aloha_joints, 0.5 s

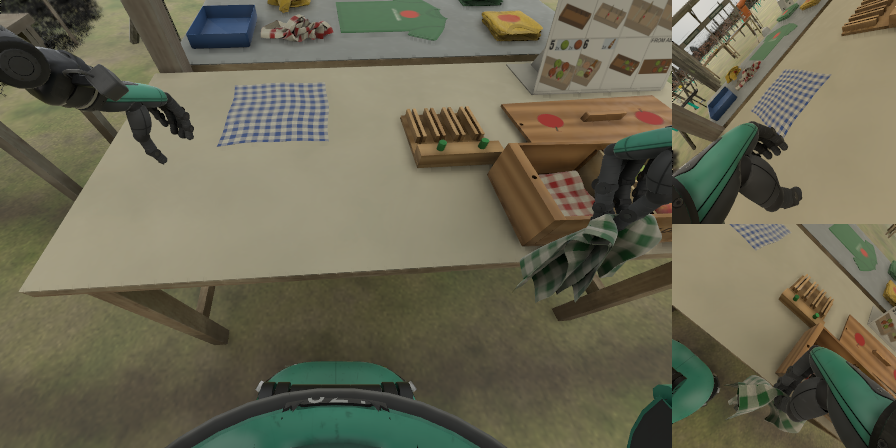R joints 111 103 -88 132 94 -87 21, 329 -351 178, -36 -1 -93, 92 16 -36, 0, tips 12 34 125, 22 48 125, 4 50 126, -13 48 122, -27 49 109. L joints 73 77 -63 110 76 -59 16, 527 304 129, -1 0 -100, -95 31 1, 56, tips 15 -11 125, 21 -83 126, 4 -82 126, -12 -83 122, -28 -85 109. Torso joints 232. Base. Head 0 49. Camera 136 0 450, 55 0 -83, 0 -100 0
[1.272, 1.335, -1.096, 1.919, 1.332, -1.031, 0.281, 0.58, 0.015, -0.011, 0.125, 0.021, -0.083, 0.126, 0.004, -0.082, 0.126, -0.012, -0.083, 0.122, -0.028, -0.085, 0.109, 1.937, 1.804, -1.542, 2.306, 1.643, -1.510, 0.367, 0.00, 0.012, 0.034, 0.125, 0.022, 0.048, 0.125, 0.004, 0.050, 0.126, -0.013, 0.048, 0.122, -0.027, 0.049, 0.109, 0.232, 0.000, 0.000, 0.000, -0.001, 0.849]

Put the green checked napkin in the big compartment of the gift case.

[1.268, 1.334, -1.099, 1.917, 1.329, -1.028, 0.281, 0.59, 0.015, -0.012, 0.125, 0.021, -0.082, 0.126, 0.004, -0.082, 0.126, -0.013, -0.084, 0.122, -0.027, -0.085, 0.109, 1.966, 1.912, -1.587, 2.207, 1.575, -1.513, 0.241, 0.00, 0.016, 0.052, 0.119, 0.020, 0.039, 0.121, 0.004, 0.045, 0.123, -0.013, 0.047, 0.122, -0.028, 0.049, 0.109, 0.234, 0.000, 0.000, 0.000, -0.001, 0.849]
